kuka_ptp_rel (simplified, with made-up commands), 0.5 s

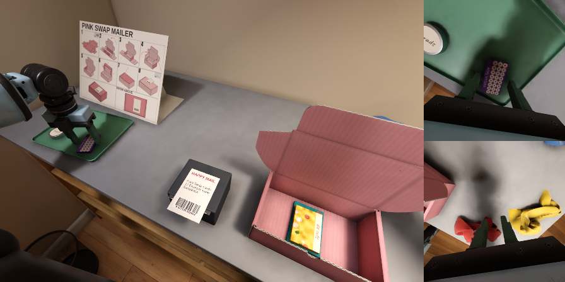R joints 135 80 -92 112 94 -97 -7, 442 -442 162, 7 -2 -100, 63 -78 6, 28. L joints 111 69 -86 82 87 -85 28, 520 517 28, 0 0 -100, 27 -96 0, 60. Torso joints 358. Base. Head 14 46. Camera 209 20 460, 67 17 -72, 24 -97 0

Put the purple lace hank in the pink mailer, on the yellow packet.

L: PTP_REL {A1 -0.87, A2 -0.25, A3 0.13, A4 -0.47, A5 -0.16, A6 0.57, A7 -0.21}
L: GRIP(53.7)
